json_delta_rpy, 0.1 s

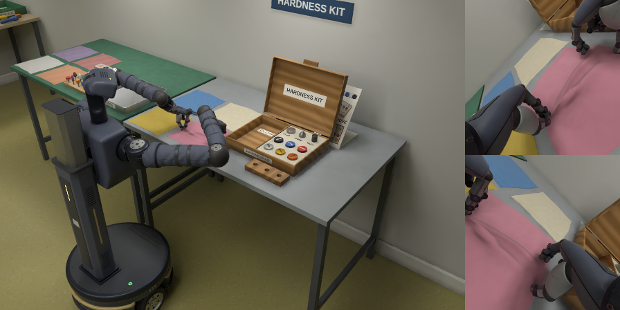R 518 -237 16, 0 0 -100, 98 19 0, 53, tips 15 13 124, 23 80 126, 6 81 125, -10 41 66, -21 39 60. L 502 -34 16, 2 0 -100, -97 24 -2, 0, tips 15 -35 125, 23 -47 125, 7 -49 126, -10 -43 56, -22 -42 51. Base. Camera -839 -1489 1123, 64 54 -55, 64 -77 -1

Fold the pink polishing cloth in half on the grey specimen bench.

{"right": {"position": {"x": -0.3, "y": 0.1, "z": -0.5}, "rotation": {"roll": -0.1, "pitch": 0.3, "yaw": -0.2}}}
